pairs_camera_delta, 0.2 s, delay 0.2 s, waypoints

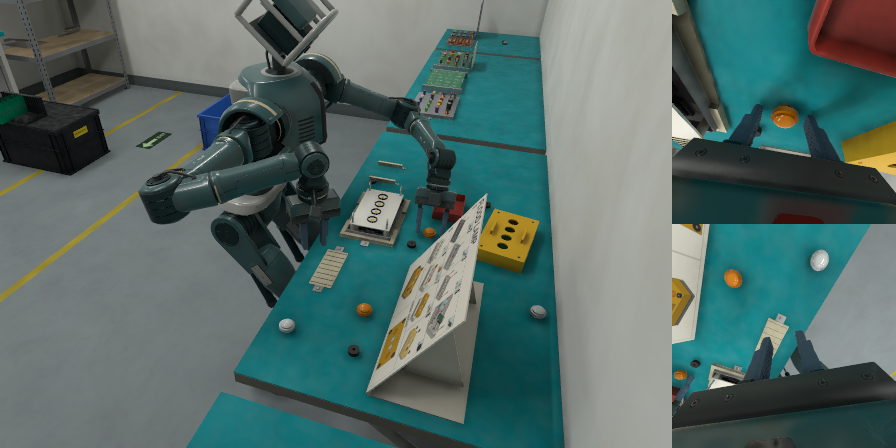R -50 40 1094, -1 82 57, -94 19 -28, 33. L 273 19 1390, -14 98 16, 96 17 -23, 58. Base. Camera 826, 2 -82 -57

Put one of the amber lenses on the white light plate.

R: position x=+0 y=+0 z=+0 rotation rx=+0.1 ry=+0.6 rz=+0.2 | L: position x=+0 y=+0 z=+0 grip=-40 | base forward=+0 left=+0 turn_left=+0.0
